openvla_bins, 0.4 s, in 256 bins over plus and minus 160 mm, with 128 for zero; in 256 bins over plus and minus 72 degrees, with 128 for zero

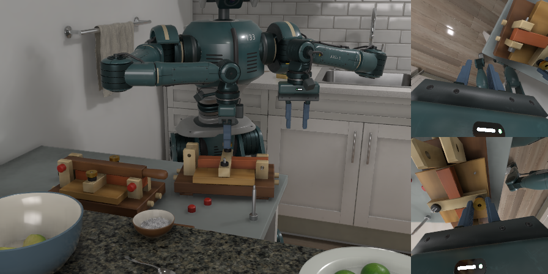R 64 16 1328, 1 95 32, 8 -32 95, 27. L 262 -37 1311, 1 95 31, -99 -2 10, 35. Base. Camera 543, -1 -95 -31

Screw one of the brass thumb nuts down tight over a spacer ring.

128 130 129 129 200 153 1 128 128 128 128 128 128 81 128 128 128
